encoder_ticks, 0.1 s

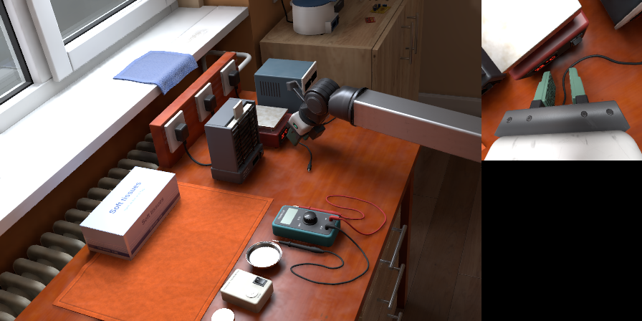R joints -29 90 328 332 -7 -57 13, 1081 624 25, 53 18 -83, 32 -95 0, 27. Camera -109 1098 835, 80 -21 -56, -33 -94 -13
1713,3075,328,332,1972,1400,2191,27

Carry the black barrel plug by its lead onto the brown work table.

1714,3072,328,332,1972,1403,2191,27
